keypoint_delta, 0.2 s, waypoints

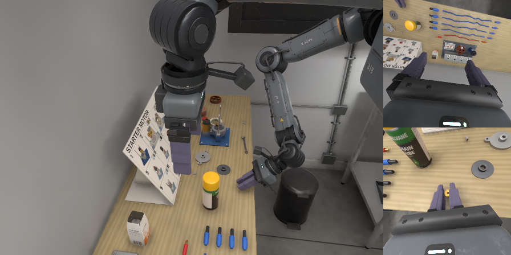R 161 774 670, -76 65 -3, -3 0 100, 15. L -16 318 365, 0 100 0, -17 0 -99, 94. Base. Camera 797, -2 60 80, 100 3 0

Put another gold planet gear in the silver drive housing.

R500487501500500515501500486 L500500500 B500500500
